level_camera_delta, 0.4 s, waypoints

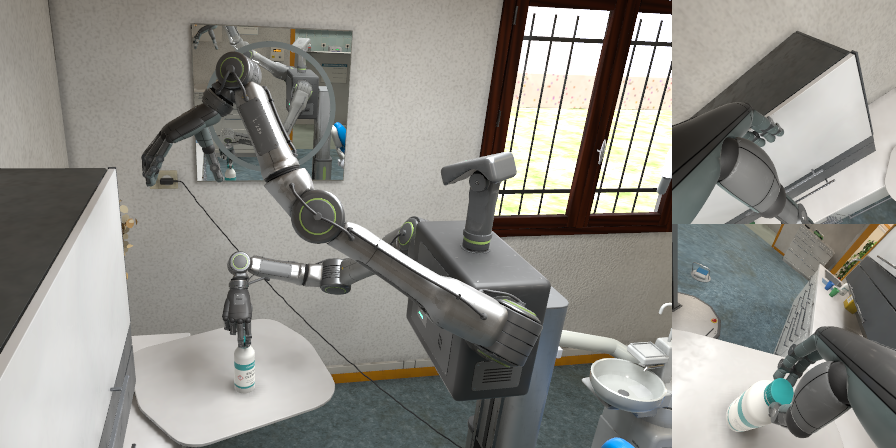R -242 1062 1581, 0 100 1, 13 0 -99, 28, tips 17 32 147, 29 78 149, 7 79 149, -12 51 66, -26 50 61. L -298 377 1156, 0 100 0, 98 0 19, 114, tips 18 13 147, 25 -124 148, 5 -124 149, -15 -125 145, -33 -123 122. Camera 1257, 2 38 93, 100 -5 0

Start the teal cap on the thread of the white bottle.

R502508501500566501485t504529490i498485496m500486495r500499500l500500500 L501500500500500500500
